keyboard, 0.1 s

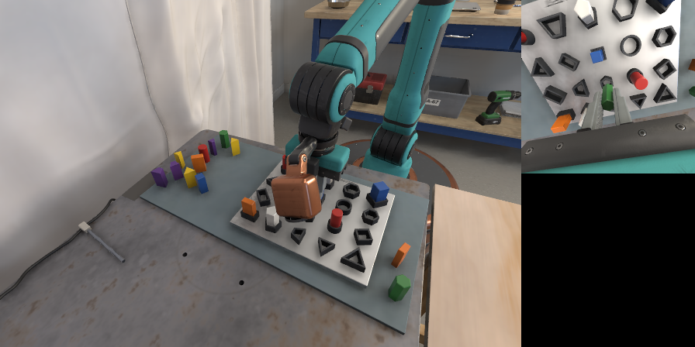R 89 406 399, 1 100 0, 85 -1 -53, 17. Camera 1244, -4 65 75, 100 6 0

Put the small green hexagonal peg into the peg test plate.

> d1 f1 x17
